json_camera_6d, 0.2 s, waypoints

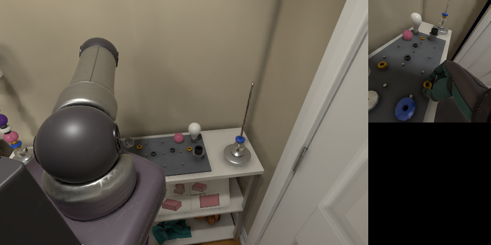R -196 212 910, -6 43 90, 99 -9 11, 11, tips 16 28 125, 15 64 126, 6 44 74, -10 41 66, -22 39 59. Base. Camera 765, 0 -77 -64
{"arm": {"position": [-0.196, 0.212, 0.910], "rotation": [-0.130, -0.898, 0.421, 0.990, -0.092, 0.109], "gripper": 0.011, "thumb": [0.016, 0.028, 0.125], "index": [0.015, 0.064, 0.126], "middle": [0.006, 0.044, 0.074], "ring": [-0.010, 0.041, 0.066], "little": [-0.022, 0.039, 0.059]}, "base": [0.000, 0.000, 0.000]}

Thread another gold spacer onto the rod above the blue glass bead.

{"arm": {"position": [-0.192, 0.186, 0.890], "rotation": [-0.119, -0.898, 0.424, 0.992, -0.084, 0.099], "gripper": 0.000, "thumb": [0.016, 0.039, 0.121], "index": [0.017, 0.053, 0.122], "middle": [0.006, 0.044, 0.072], "ring": [-0.010, 0.041, 0.064], "little": [-0.021, 0.039, 0.057]}, "base": [0.000, 0.000, 0.000]}
